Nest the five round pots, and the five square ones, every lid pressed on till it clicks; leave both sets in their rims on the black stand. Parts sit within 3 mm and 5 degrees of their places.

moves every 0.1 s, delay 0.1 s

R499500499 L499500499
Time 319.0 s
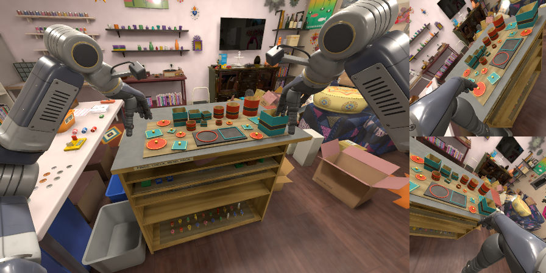C531 R556546349500600500516500599096t515488623i521606624m504606625r487607622l472604602e597545285 L447552358500600501484500401096t515512623i521394624m504394625r487393622l472396602e396556299 E509531

Le507504507
Le514511514
Le519516518
Le518514516
hold
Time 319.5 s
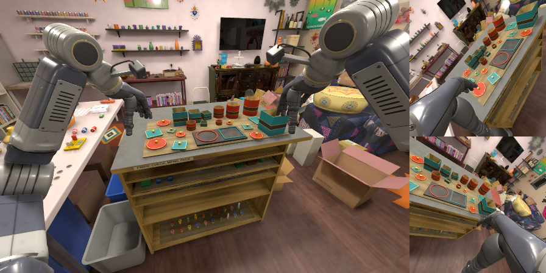C531 R556545349500600500516500599096t515488623i521606624m504606625r487607622l472604602e597545285 L447552358500600500485500401096t515512623i521394624m504394625r487393622l472396602e401561305 E509531

hold
hold
Re498507505
Re494513510
Re490518513
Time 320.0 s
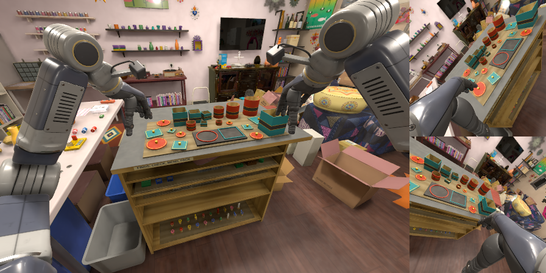C531 R556546349500600500516500599096t515488623i521606624m504606625r487607622l472604602e596548287 L447552358500600500485500401096t515512623i521394624m504394625r487393622l472396602e401562305 E509531

Re488517513
hold
hold
hold
B501499500
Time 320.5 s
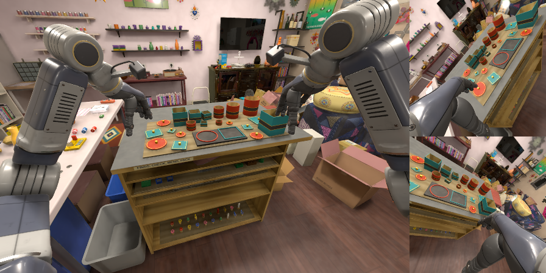C531 R556546349500600500516500599096t515488623i521606624m504606625r487607622l472604602e593551291 L447552358500600500485500401096t515512623i521394624m504394625r487393622l472396602e401562305 E509531

B505496501
L499501499 B511491503
B517487505
B522483506
B527479506
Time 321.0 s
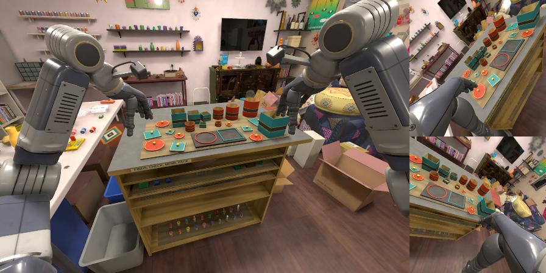C531 R557545350500600500516500599096t515488623i521606624m504606625r487607622l472604602e595552292 L448552358500600501484501401096t515512623i521394624m504394625r487393622l472396602e404562307 E509531

B532475508
B537472509
B541469510
B545466511
R500499498 B548463513
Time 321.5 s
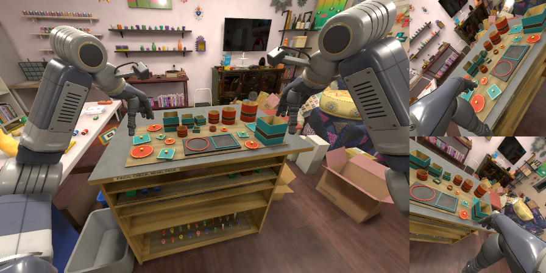C531 R557546350500600500516500599096t515488623i521606624m504606625r487607622l472604602e593552289 L448552359500600500484500401096t515512623i521394624m504394625r487393622l472396602e402562305 E509531

B550461513
B552459513
B555458514
B557457515
B557456514
